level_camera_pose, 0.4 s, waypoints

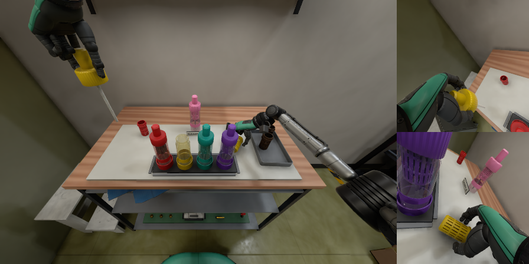R 196 479 464, -5 100 -5, -85 -1 52, 52, tips 15 13 124, 24 80 125, 6 80 126, -10 40 66, -22 39 60. L -265 103 346, 1 100 0, 89 -1 -46, 50, tips 15 -13 125, 24 -76 125, 7 -79 126, -11 -43 56, -22 -42 51. Base. Head 0 38. Camera 521, 0 67 75, 100 0 0
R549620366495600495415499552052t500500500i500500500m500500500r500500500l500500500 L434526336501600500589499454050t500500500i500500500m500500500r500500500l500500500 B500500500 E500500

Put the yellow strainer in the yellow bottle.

R549620367482594473415499552052i500501500m500499500 L434526336501600500589499454035t504455486i497524494m499524492l501500501
